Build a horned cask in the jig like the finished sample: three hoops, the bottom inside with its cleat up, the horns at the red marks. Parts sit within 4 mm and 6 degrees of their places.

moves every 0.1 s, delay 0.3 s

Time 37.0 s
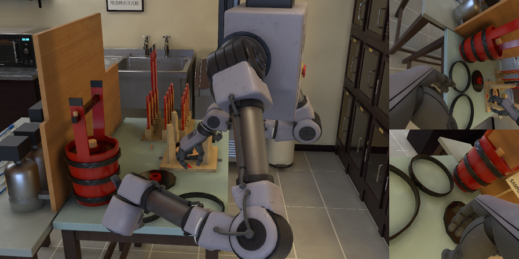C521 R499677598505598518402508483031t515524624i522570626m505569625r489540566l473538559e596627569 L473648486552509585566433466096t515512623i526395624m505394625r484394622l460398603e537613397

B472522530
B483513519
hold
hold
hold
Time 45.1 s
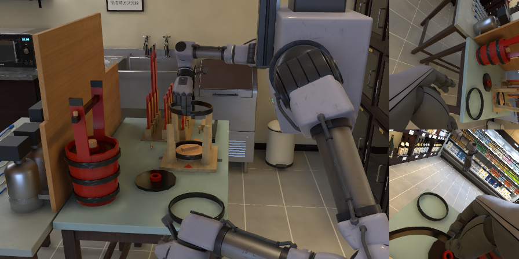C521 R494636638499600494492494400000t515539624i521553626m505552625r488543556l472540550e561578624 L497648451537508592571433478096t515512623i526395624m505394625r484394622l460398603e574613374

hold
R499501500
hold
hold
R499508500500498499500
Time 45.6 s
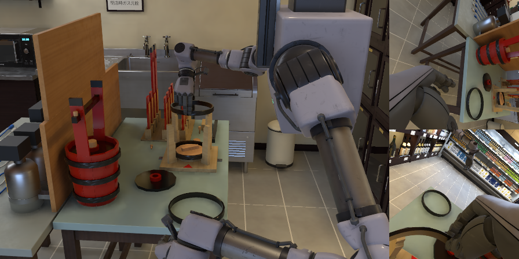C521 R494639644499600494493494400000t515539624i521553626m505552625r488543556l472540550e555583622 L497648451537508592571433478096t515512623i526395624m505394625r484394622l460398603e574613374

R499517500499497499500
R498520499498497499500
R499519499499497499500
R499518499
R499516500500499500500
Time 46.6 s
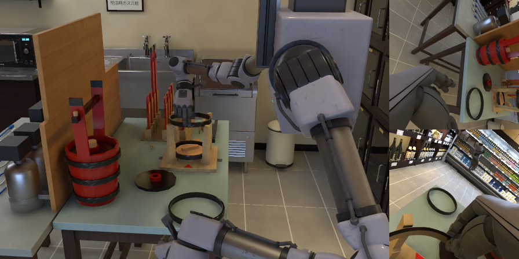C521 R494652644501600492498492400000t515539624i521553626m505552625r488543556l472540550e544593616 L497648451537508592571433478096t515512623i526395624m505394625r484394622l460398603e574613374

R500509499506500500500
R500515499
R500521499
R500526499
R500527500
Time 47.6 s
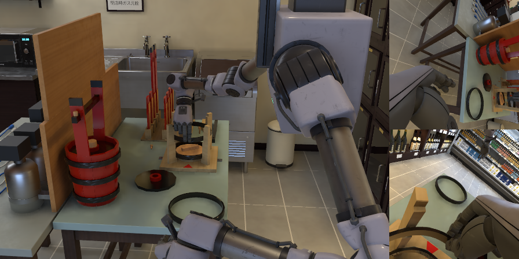C521 R494669643502600500498500400000t515539624i521554626m505553625r488543556l472540550e539599610 L497648451537508592571433478096t515512623i526395624m505394625r484394622l460398603e574613374

hold
Rt504528487i498481491m500487493
R500499500t501510497i499493498m500496498
R500498500t500499500i500501500m500501500
hold
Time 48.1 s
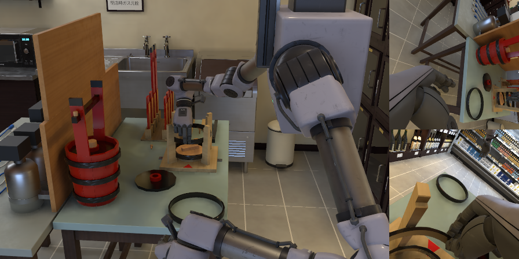C521 R494671644502600500498500400000t515539624i521553626m505553625r488543556l472540550e538600609 L497648451537508592571433478096t515512623i526395624m505394625r484394622l460398603e574613374

R500499500i500501500m500501500
R500496500t500500499i500501500m500501500
R500486500t500498499i500503499m500503499
R500478498t500494500i501508499m500507500r500499503l500499503
R499484485501503500500t500490500i501510499m500510500r500499505l501498505
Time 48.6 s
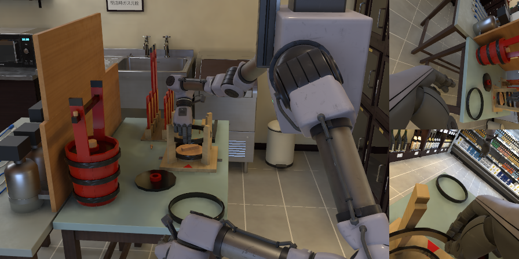C521 R493670643502600500498500400004t515536624i521556626m505555625r488543556l472540550e538600609 L497648451537508592571433478096t515512623i526395624m505394625r484394622l460398603e574613374

R497495467500507500500t500490501i501510500m500511501r500499505l501497506
R497504454499509501500t500494500m500507500r500499506l500498505
R497508451499509501500t500498500r500499505l500499504
R497511449499509501500r500499504
R496513448500510501500
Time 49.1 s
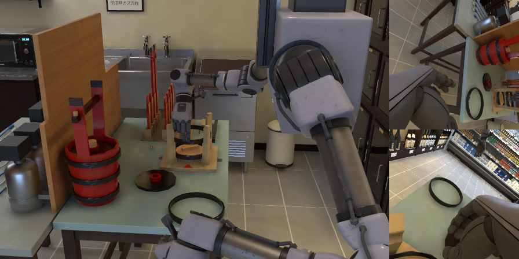C521 R493663634502600502492502400025t515526624i522566625m505566625r488541561l473538556e553598614 L497648451537508592571433478096t515512623i526395624m505394625r484394622l460398603e574613374

R496513449500510501500r500500501l500500501
R496513451499510501500r500500501
R496514451499510501500
R496514450500509501500
R496514451500509500500
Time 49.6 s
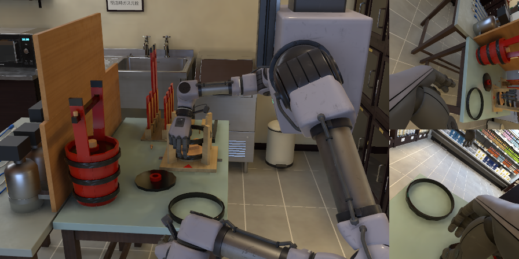C521 R491670606502600502475503403027t515525624i522568625m505568625r489540565l473537559e569599614 L497648451537508592571433478096t515512623i526395624m505394625r484394622l460398603e574614374

R496514451500509500500
R496515451501509501500
R496515451501509501500
R496515452500509500500
R496516451501509500500
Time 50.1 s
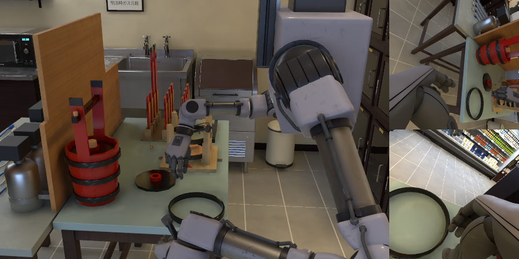C521 R490677579502600502458503409027t515526624i522568625m505568625r489540566l473537559e575616599 L497648451537508592571433478096t515512623i526395624m505394625r484394622l460398603e574614374

R496516451501509500500
R497516453501509500500
R498516462501508500500
R498513473501505500500
R499508486500503500500
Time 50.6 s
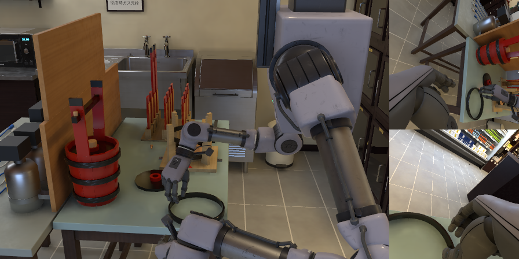C521 R488686552502600503442503418027t515526624i522568625m505568625r489540566l473537559e578634564 L497648451537508592571433478096t515512623i526395624m505394625r484394622l460398603e574614374

hold
hold
hold
R500508499t500501500i500498500m500498500
R500517500t500504500i500495500m500495500
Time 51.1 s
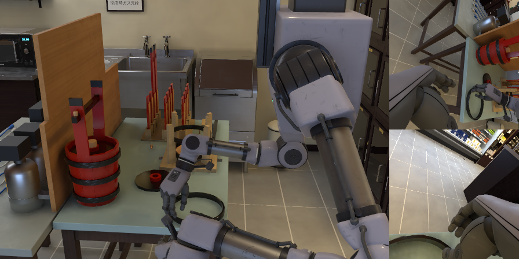C521 R488691542503600503437504423027t515526624i522568625m505568625r489540566l473537559e577637544 L497648451537508592571433478096t515512623i526395624m505394625r484394622l460398603e574613374

R500519500500499500500
R500515500t500504500i500495500m500495500
R500509500t500504500i500495500m500495500
Ri500495500m500495500
Rt500503500i499495500m500495500
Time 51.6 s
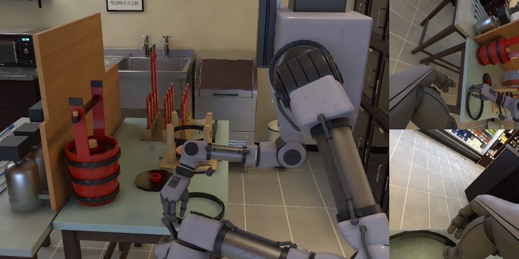C521 R488697542503600503437504422020t515529624i522564625m505563625r489540566l473537559e577637544 L497648451537508592571433478096t515512623i526395624m505394625r484394622l460398603e574613374

Rt500503500i499494500m500495500
Rt500504500i499494500m500495500
Ri499494500m500495500
Rt500504501m500495500
Rt501505498i500496498m500497498
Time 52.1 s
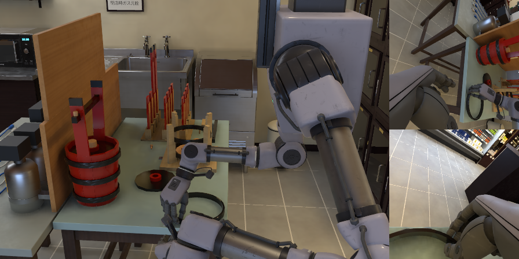C521 R488699542503600503437504422007t515534624i521556626m505556625r489540566l473537559e577637544 L497648451537508592571433478096t515512623i526395624m505394625r484394622l460398603e574613374

Rt503521492i499489495m500492495r500500498l500501498
Rt505534482i499482491m500486490r500500497l500500497
Rt505537480i498480490m500484490
Rt505537480i498479490m500483490r500500497l500500498
R500493500r500500497l500500498
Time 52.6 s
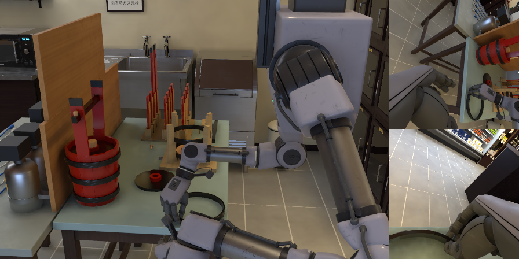C521 R488699542503600503437504422001t515536624i521553625m505552625r489540565l473538558e577637544 L497648451537508592571433478096t515512623i526395624m505394625r484394622l460398603e574613374

R500478500500499500500l500500498
R500464503500497500500r500500497l500500498
R500455508499493500500
R501452514499490501500r500501497l500501498
R501453521499490501500
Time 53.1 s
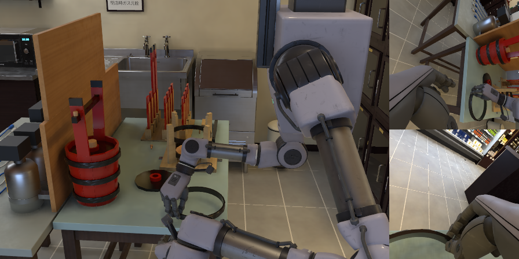C521 R488692542502600503438504421000t515537624i521552626m505552625r489540561l473537555e577637544 L497648451537508592571433478096t515512623i526395624m505394625r484394622l460398603e574613374

R502457528498490500500
R502461534498489500500i498478489r500501498l500501498
R503464539498489500500
R503468541498489500500
R503472544498489500500
